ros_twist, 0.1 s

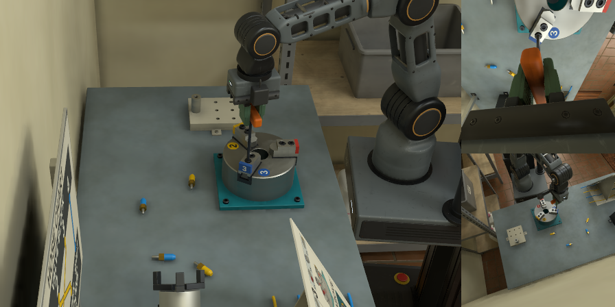R 437 186 235, 0 0 -100, -94 -34 0, 17. Base. Camera 469 1470 1162, 0 -78 -63, -100 -4 5

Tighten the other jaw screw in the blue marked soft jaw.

twist: {linear: {x: 0.000, y: 0.000, z: 0.000}, angular: {x: -0.01, y: 0.00, z: -2.29}}
gripper: {position: 0.000}
cmd_vel: {linear: {x: 0.000, y: 0.000}, angular: {z: 0.00}}
